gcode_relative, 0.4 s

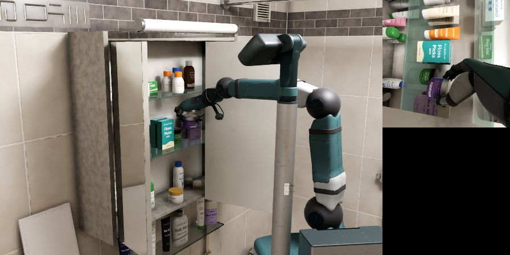R 489 378 328, 71 2 -70, 13 98 16, 51, tips 15 14 125, 21 77 125, 4 81 126. Camera -1052 516 623, 97 -9 -21, -9 -100 0

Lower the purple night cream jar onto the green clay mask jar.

G91 G1 X7.2 Y7.9 Z-1.4 A0.0 B0.0 C0.0 S35.6
